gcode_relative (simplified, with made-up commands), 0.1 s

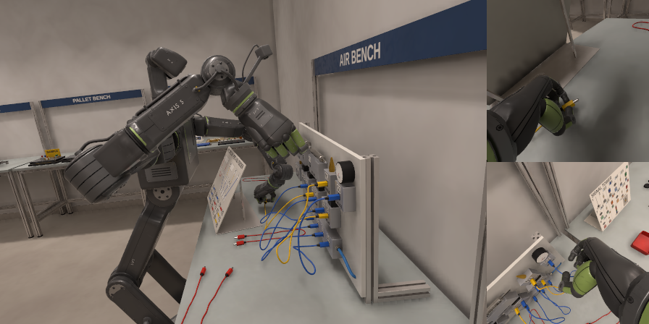R 409 -442 414, 44 54 -71, 46 -82 -34, 14, tips 17 27 106, 17 67 108, 6 44 74, -10 40 66, -21 39 60. L 365 189 23, 7 32 -94, 94 -33 -4, 2, tips 18 -34 107, 19 -56 108, 6 -44 63, -10 -41 56, -22 -41 51. Base. Camera 307 -1061 554, -2 97 -25, 99 -1 -11

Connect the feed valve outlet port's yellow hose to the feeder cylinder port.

T1 G91 G1 X0.0 Y0.0 Z0.0 A0.0 B0.0 C0.0 S13.9
T2 G91 G1 X3.7 Y-6.7 Z12.8 A-1.5 B-1.1 C-3.4 S0.4
T2 M100 (thumb) 0.0 1.0 1.0
T2 M100 (index) -0.5 -1.0 0.5
